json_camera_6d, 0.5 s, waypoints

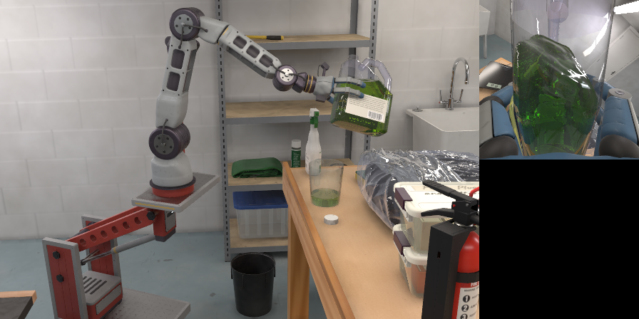R 397 -220 1712, 97 22 6, 11 -26 -96, 80, tips 18 -54 146, 18 42 147, -18 39 147, -18 -56 145. Base. Camera 702, -2 -95 -31
{"arm": {"position": [0.397, -0.220, 1.712], "rotation": [0.194, -0.940, 0.279, 0.114, -0.261, -0.959], "gripper": 0.080, "thumb": [0.018, -0.054, 0.146], "index": [0.018, 0.042, 0.147], "middle": [-0.018, 0.039, 0.147], "ring": [-0.018, -0.056, 0.145]}, "base": [0.000, 0.000, 0.000]}

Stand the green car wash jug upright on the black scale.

{"arm": {"position": [0.555, -0.258, 1.837], "rotation": [0.091, -0.964, 0.249, 0.329, -0.207, -0.921], "gripper": 0.065, "thumb": [0.019, -0.019, 0.141], "index": [0.018, 0.008, 0.139], "middle": [-0.018, 0.008, 0.138], "ring": [-0.018, -0.007, 0.138]}, "base": [0.000, 0.000, 0.000]}
